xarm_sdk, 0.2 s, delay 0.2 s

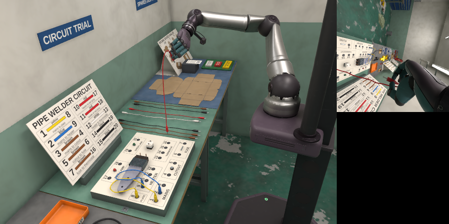R 522 111 1210, 57 59 -57, -71 70 1, 0, tips 18 35 106, 19 55 108, 7 44 67, -10 42 59, -22 41 54. Base. Camera -59 1083 1591, 46 -73 -50, -86 -50 -7
arm.set_servo_cartesian([522.5, 110.6, 1209.9, 179.4, 55.1, -134.9])
arm.set_gripper_position(0)
arm.move_thumb(18.2, 34.8, 106.3)
arm.move_index(18.6, 55.2, 108.0)
arm.move_middle(6.7, 44.0, 66.8)
arm.move_ring(-9.9, 41.9, 59.4)
arm.move_little(-21.8, 40.9, 54.0)
base.move(0.0, 0.0, 0.0)

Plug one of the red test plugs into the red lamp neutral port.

arm.set_servo_cartesian([478.7, 123.4, 1270.2, 179.4, 55.1, -129.5])
arm.set_gripper_position(4)
arm.move_thumb(19.0, 38.2, 104.8)
arm.move_index(19.7, 51.9, 106.6)
arm.move_middle(6.7, 44.1, 66.2)
arm.move_little(-21.1, 41.0, 53.2)
base.move(0.0, -0.1, 0.0)
